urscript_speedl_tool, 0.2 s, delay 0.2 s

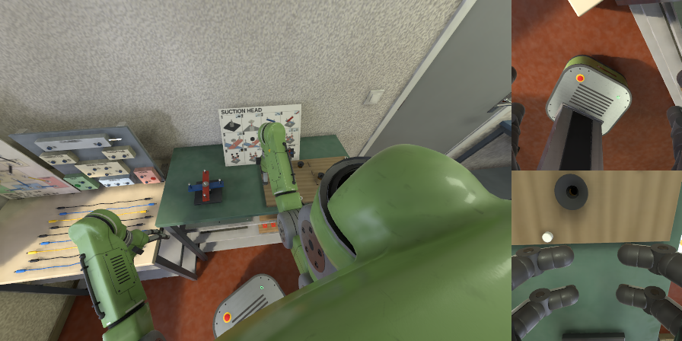R 53 632 459, -1 100 0, 11 1 -99, 31, tips 18 -24 131, 18 23 131, -18 23 130, -18 -23 131. L -387 666 146, 0 100 0, 44 0 90, 126, tips 18 74 147, 18 -74 147, -18 -74 147, -18 74 147. Base. Head -35 52. Camera 736, 0 78 62, 100 0 0

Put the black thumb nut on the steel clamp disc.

speedl(in_tool([0.232, 0.023, 0.015, -0.01, 0.00, -0.18]), a=5) # right
rq_move(192) # right
set_thumb([0.000, 0.000, 0.000]) # right
set_index([0.000, 0.000, 0.000]) # right
set_middle([0.000, 0.000, 0.000]) # right
set_ring([0.000, 0.000, 0.000]) # right
speedl(in_tool([0.000, 0.000, 0.000, 0.00, 0.00, 0.00]), a=5) # left
rq_move(0) # left
set_thumb([0.000, 0.000, 0.000]) # left
set_index([0.000, 0.000, 0.000]) # left
set_middle([0.000, 0.000, 0.000]) # left
set_ring([0.000, 0.000, 0.000]) # left
set_base([0.000, 0.000, 0.00])
set_head([0.00, 0.00])
